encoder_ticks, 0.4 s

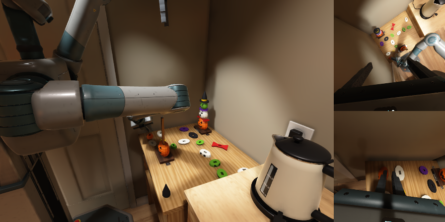R joints 84 -5 -118 108 -152 60 67, 492 236 63, 45 48 -75, 88 -37 29, 18. L joints 152 -16 146 48 33 109 139, 612 181 713, 6 -3 -100, -48 -88 0, 128. Torso joints 713. Base. Camera 253 -659 577, 36 85 -38, 92 -40 -3
2999,1987,701,3277,321,2735,2810,18,3774,1864,3714,2593,2424,3284,3635,128,713,0,0,2048

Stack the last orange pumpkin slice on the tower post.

2973,1973,693,3218,313,2704,2792,18,3773,1865,3715,2593,2424,3284,3635,128,713,0,0,2048
